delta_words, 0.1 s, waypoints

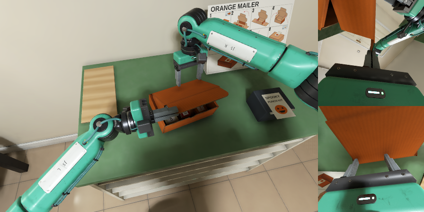R 114 481 451, 7 98 -17, -92 0 -38, 80. L 42 424 267, 97 -6 23, -14 -92 36, 2. Base. Camera 612, -1 83 56, 100 1 0

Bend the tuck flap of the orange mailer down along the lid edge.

R left 18 down 6 near 7 tipaway 2 tipleft 1 L right 1 up 2 near 1 tipaway 1 close 2 B500500500
